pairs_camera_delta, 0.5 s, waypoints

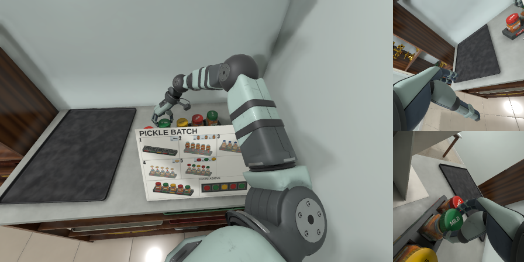R -149 -40 699, -1 66 75, -95 23 -21, 49, tips 13 9 105, 20 71 105, 5 71 105, -8 36 47. L -382 186 262, 0 66 75, 62 59 -51, 81, tips 13 10 103, 18 -89 104, 3 -89 105, -11 -90 102. Base. Head -39 49. Camera 641, 0 -66 -75

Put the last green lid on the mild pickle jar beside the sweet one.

R: position x=+0 y=+11 z=+13 rotation rx=+0.1 ry=+0.1 rz=+0.0 grip=-14 thumb thumb_x=+1 thumb_y=+18 thumb_z=-2 index index_x=-1 index_y=-9 index_z=+0 middle middle_x=+0 middle_y=-8 middle_z=-1 ring ring_x=+0 ring_y=+0 ring_z=+0 | L: position x=+0 y=+0 z=+0 rotation rx=+0.0 ry=+0.1 rz=+0.0 | base forward=+0 left=+0 turn_left=+0.0 | head pan=+0.1 tilt=+0.0
